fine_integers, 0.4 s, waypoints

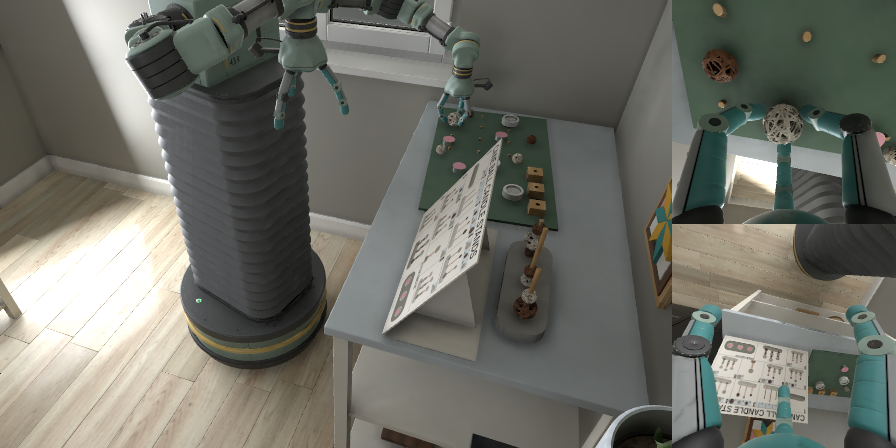R 424 -157 371, 0 0 -100, 0 100 0, 142, tips 0 -82 147, 71 41 147, -71 41 147. L 465 572 36, 0 0 -100, 90 -43 0, 45, tips 0 29 147, 28 -16 147, -26 -15 147. Base. Camera 1034 -889 857, -45 62 -65, 81 59 0
42417,-15731,37097,4,-31394,11,14210,0,-8182,14668,7072,4082,14673,-7071,4081,14674,46494,57221,3642,26512,16816,19,4516,0,2948,14677,2752,-1586,14675,-2646,-1519,14691,0,0,0

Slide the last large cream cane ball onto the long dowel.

42398,-15729,37101,6,-31390,0,14210,0,-8180,14669,7068,4079,14675,-7068,4079,14675,46524,57282,4707,26514,16816,21,2741,0,1887,14312,1322,-785,14106,-1192,-704,14137,-12,-3,5
